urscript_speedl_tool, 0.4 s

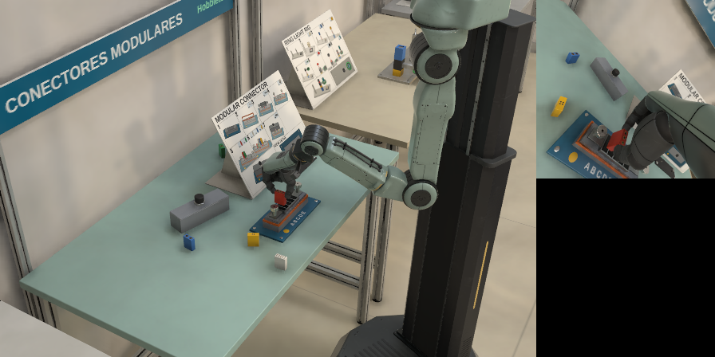R 28 1216 1779, 9 98 16, -85 -1 53, 16, tips 20 31 149, 21 79 150, 8 54 76, -13 51 67. Base. Camera 1335, 0 55 84, 100 1 0

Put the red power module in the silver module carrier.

speedl(in_tool([0.003, -0.001, 0.022, -0.01, -0.02, 0.00]), a=5)
rq_move(253)
set_thumb([0.000, 0.000, 0.000])
set_index([0.000, 0.000, 0.000])
set_middle([0.000, 0.000, 0.000])
set_ring([0.000, 0.000, 0.000])
set_base([0.000, 0.000, 0.000])
